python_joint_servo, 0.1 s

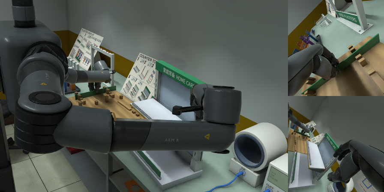R joints -49 83 39 94 -21 69 90, 416 -432 410, 28 41 -87, 48 73 50, 50, tips 17 13 124, 27 80 125, 6 80 125, -16 80 121. L joints 23 30 7 47 -12 -71 87, 521 633 37, 0 1 -100, 9 -100 -1, 0, tips 16 -40 123, 24 -53 124, 6 -53 124, -13 -52 122. Torso joints 786. Base. Camera -79 -957 764, 47 78 -41, 87 -50 5
right.servo_j([-0.860, 1.454, 0.672, 1.636, -0.373, 1.209, 1.569])
right.gripper.move(0.050)
right.move_thumb(0.017, 0.013, 0.124)
right.move_index(0.027, 0.080, 0.125)
right.move_middle(0.006, 0.080, 0.125)
right.move_ring(-0.016, 0.080, 0.121)
left.servo_j([0.405, 0.523, 0.119, 0.824, -0.210, -1.246, 1.521])
left.gripper.move(0.000)
left.move_thumb(0.016, -0.040, 0.123)
left.move_index(0.024, -0.053, 0.124)
left.move_middle(0.006, -0.053, 0.124)
left.move_ring(-0.013, -0.052, 0.122)
torso.move(0.786)
base.move(0.000, 0.000, 0.000)

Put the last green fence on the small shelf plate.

right.move_index(0.027, 0.080, 0.124)
right.move_ring(-0.015, 0.080, 0.121)
left.servo_j([0.403, 0.523, 0.123, 0.835, -0.209, -1.256, 1.519])
left.move_thumb(0.021, -0.072, 0.106)
left.move_index(0.022, -0.035, 0.115)
left.move_middle(0.006, -0.044, 0.119)
left.move_ring(-0.012, -0.044, 0.118)
